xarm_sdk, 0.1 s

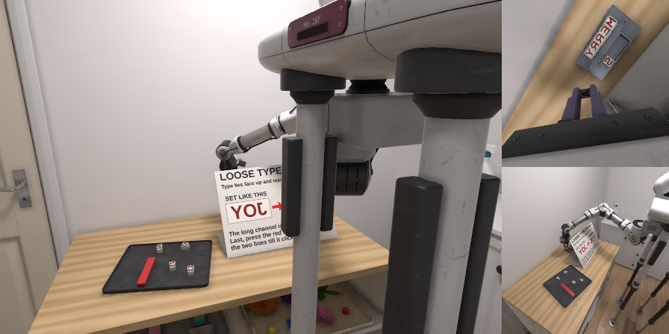R 832 114 903, 15 -12 -98, -66 -75 -1, 18. Base. Camera -359 401 1358, 93 -29 -25, -30 -95 -3
arm.set_servo_cartesian([831.8, 113.7, 903.5, -179.5, -11.2, -41.1])
arm.set_gripper_position(137)
base.move(0.0, 0.0, 0.0)

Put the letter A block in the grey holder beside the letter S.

arm.set_servo_cartesian([830.1, 63.5, 902.1, -179.9, -11.4, -62.0])
arm.set_gripper_position(0)
base.move(-0.1, 0.0, 0.0)
